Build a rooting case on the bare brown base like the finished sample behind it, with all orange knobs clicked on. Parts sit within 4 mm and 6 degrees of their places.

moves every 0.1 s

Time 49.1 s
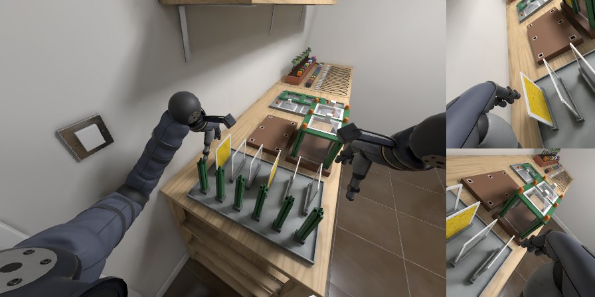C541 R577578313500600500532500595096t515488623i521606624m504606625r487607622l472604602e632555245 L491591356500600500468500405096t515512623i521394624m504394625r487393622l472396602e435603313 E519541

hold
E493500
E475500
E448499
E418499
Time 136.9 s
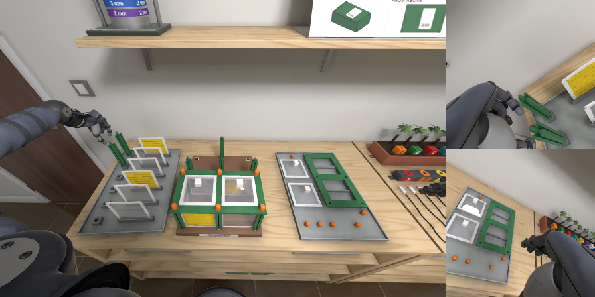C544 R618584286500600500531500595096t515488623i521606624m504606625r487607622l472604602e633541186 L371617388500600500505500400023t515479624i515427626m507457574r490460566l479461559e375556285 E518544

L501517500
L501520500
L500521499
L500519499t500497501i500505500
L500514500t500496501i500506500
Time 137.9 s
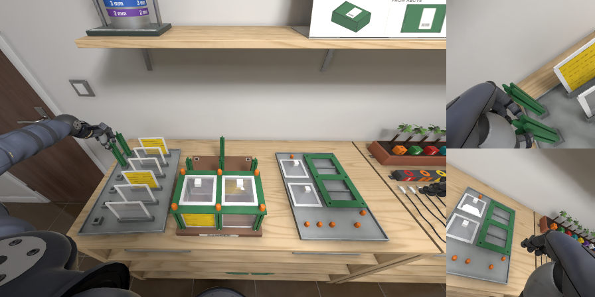C544 R618584286500600500531500595096t515488623i521606624m504606625r487607622l472604602e633541186 L371630388500600500505500400010t515471625i515437626m507457574r490460566l479461559e377559287 E518544

Lt500498499i500503499
Lt501485495i502515495m500500499r500499499l500500499
Lt503473489i505526488m500500497r500500497l500500497
Lt504465484i506533483l501500497
L500499500m500500497r500500497
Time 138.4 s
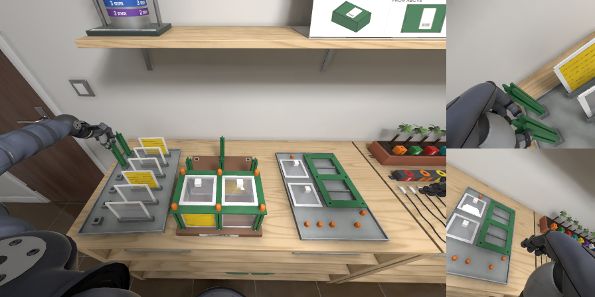C544 R618584286500600500531500595096t515488623i521606624m504606625r487607622l472604602e633541185 L371630388500600500505500400006t515469624i516439625m507457571r490460563l479461557e377559287 E518544

L500495500i507533483m500500497r500500497l501499497
L500489499t504467485m500500497
L502481499m500500497r500500497
L504474499m500500497r500499497l500500498
L509468498
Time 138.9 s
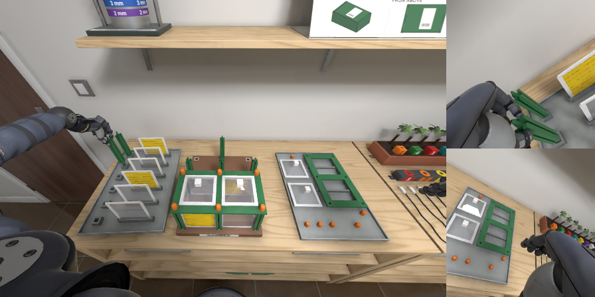C544 R618584286500600500531500595096t515488623i521606624m504606625r487607622l472604602e634541185 L372622387500600500505500400006t515469624i515439625m507456567r490460560l479460554e376557285 E518544

L514463497m500500497r500499497l500500498
L521458496500501500500
L525456495
L528456495500501500500m500499498r500499499l500499499
L530458496
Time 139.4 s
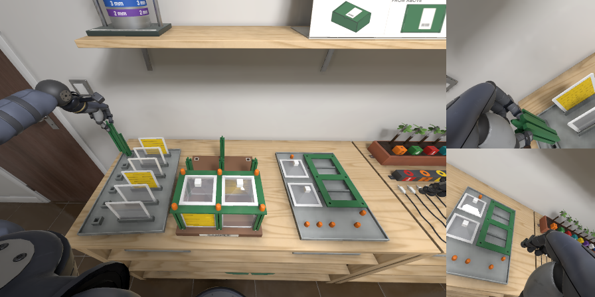C544 R618584286500600500531500595096t515488623i521606624m504606625r487607622l472604602e633541186 L383600385500600500504500400006t515469624i515439625m507456564r490459557l479460552e374553282 E518544

L535465499500501500500
L540473503r499499499l500499500
Re499500500 L545482507500501500500e509501518
L549489511e512501523
L551492512
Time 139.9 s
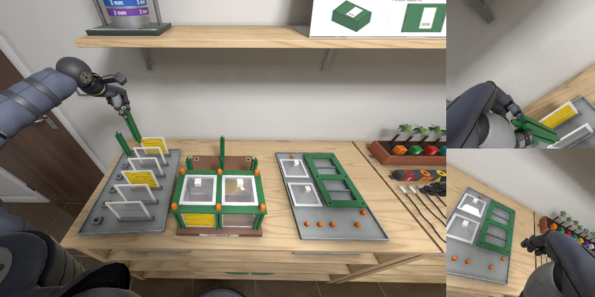C544 R618583286500600500531500595096t515488623i521606624m504606625r487607622l472604602e633541186 L409586388500600501503501400007t515469624i515439625m507455563r489458556l478458551e377553289 E518544

L551497512500501500500
L549504511
L547511510501501499500
L543521508
L540530506500501500500
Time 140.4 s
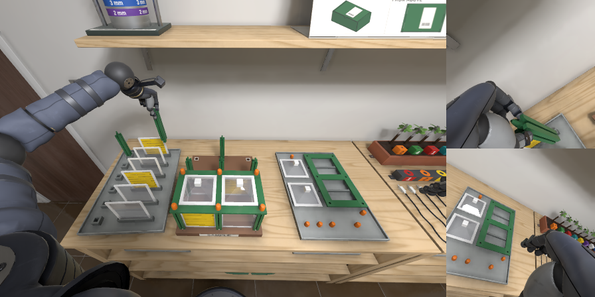C544 R618584286500600500531500595096t515488623i521606624m504606625r487607622l472604602e633541186 L434592394500600502501502400007t515469624i515439625m507455563r489458556l478458551e387556302 E518544

L539535506
L539537506501501500500
L538537506e519512516
L538536505e521512516
L535534505500501500500e522514515
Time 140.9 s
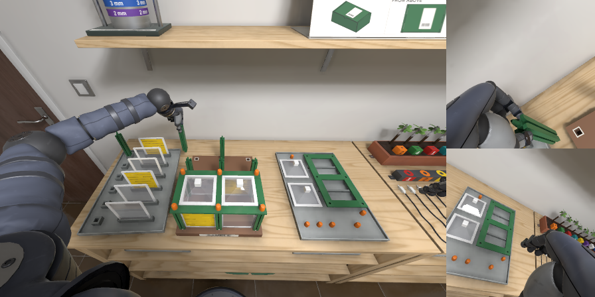C544 R618584286500600500531500595096t515488623i521606624m504606625r487607622l472604602e633541185 L455612397500600502500502400007t515469624i515439625m507455563r489458556l478458551e397563312 E518544

L532532504e521514513
L525524503501501500500
L517516503
L508508501
hold
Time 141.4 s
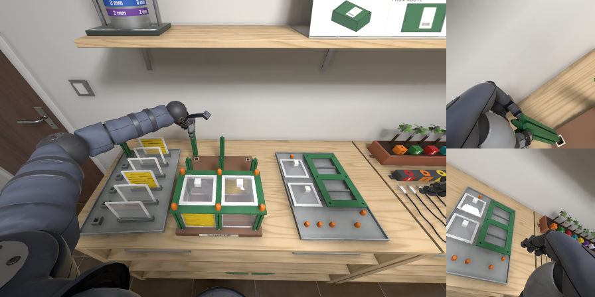C544 R618584286500600500531500595096t515488623i521606624m504606625r487607622l472604602e633541185 L465622399500600503499503400007t515469624i515439625m507455563r489458556l478458551e406569317 E518544

hold
hold
L500501500499499499500
L500503501
L500506501498499500500
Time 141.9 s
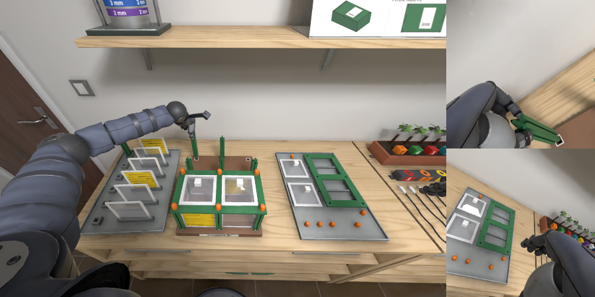C544 R618584286500600500531500595096t515488623i521606624m504606625r487607622l472604602e633541185 L465623399501600502500502400007t515469624i515439625m507455563r489458556l478458551e406569317 E518544

L499507501498499500500
L499508500
L499509500
L500509500
L500509500
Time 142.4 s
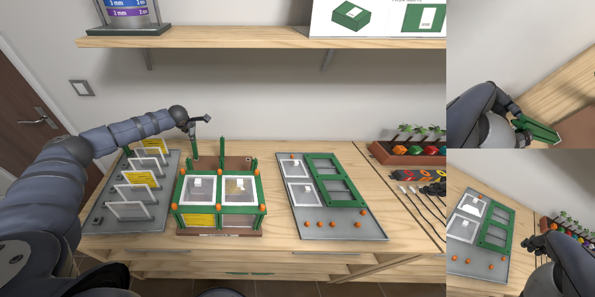C544 R618584286500600500531500595096t515488623i521606624m504606625r487607622l472604602e633541186 L465628399501600500500500400007t515469624i515439625m507455563r489458556l478458551e407571317 E518544

L500507499
L500504499
L500502500
hold
hold
Lt504474490i505526489
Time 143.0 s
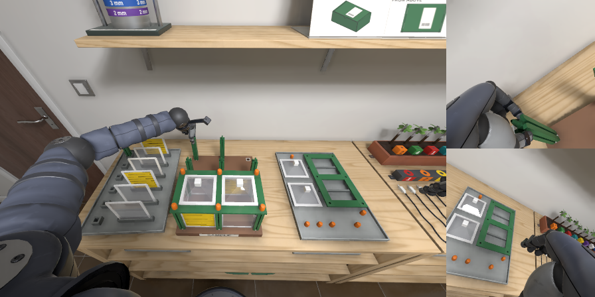C544 R618584286500600500531500595096t515488623i521606624m504606625r487607622l472604602e633541186 L465629399501600500500500400007t515469624i515439625m507455563r489458556l478458551e407572317 E518544

Lt501491497i501509497
Lt500501500i500499500
Lt500502500i500498500
Lt500503500i500497500
Lt500504500i500496500
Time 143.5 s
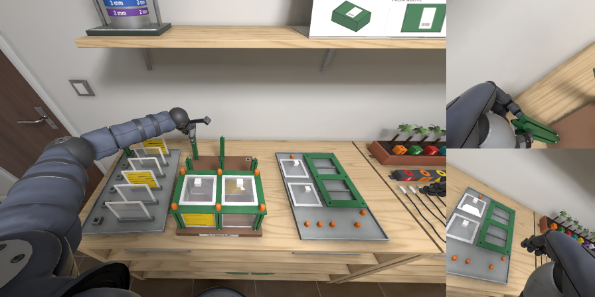C544 R618584286500600500531500595096t515488623i521606624m504606625r487607622l472604602e633541186 L465629399501600500500500400011t515472624i515436626m507455563r489458556l478458551e407572317 E518544

Lt500509500i500490500m500500502r500500503l501502502
Lt500507500i500493500m500502507r500501504l500501503
Lt500504500m499501509r500502507l501502506
Lm499501507r500500504
L500498500m499499505r500500504l500500503
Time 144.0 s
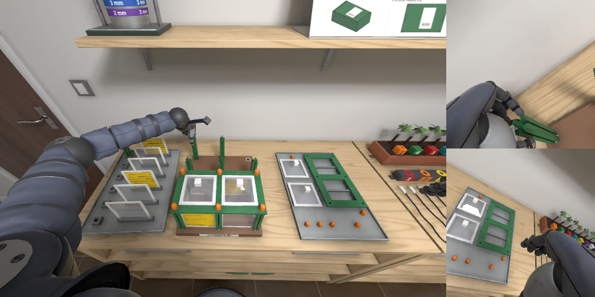C544 R618584286500600500531500595096t515488623i521606624m504606625r487607622l472604602e633541186 L465630399501600500500500400022t515479624i515428626m506457571r490459562l479461556e407572317 E518544

L500492500m500500502l500500502
L499484500m500500502r500500502
L496475500m500500501
L490469500t500501500i500499500r500501501l501500501
L480471500r500501501
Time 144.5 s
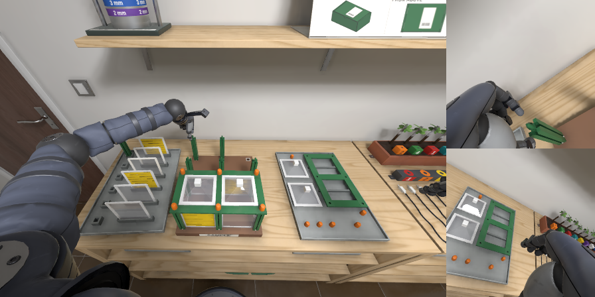C544 R618584286500600500531500595096t515488623i521606624m504606625r487607622l472604602e633541185 L463621399501600500500500400022t515479624i515428626m506457574r490459565l478461558e405568316 E518544

L469476501e481484490
L458485501500499500500r500500501l500500501
L450492501
L446496501
L446497501
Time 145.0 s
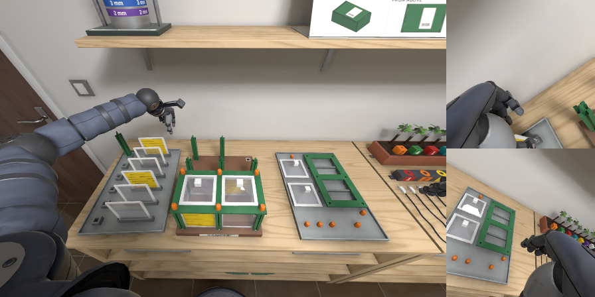C544 R618584286500600500531500595096t515488623i521606624m504606625r487607622l472604602e633541186 L440612399501600500501500400023t515480624i515427626m506457574r490459566l478461560e393563308 E518544

L446497501500499500500
L446497501
L446498501
L446498501500499500500
L446500503
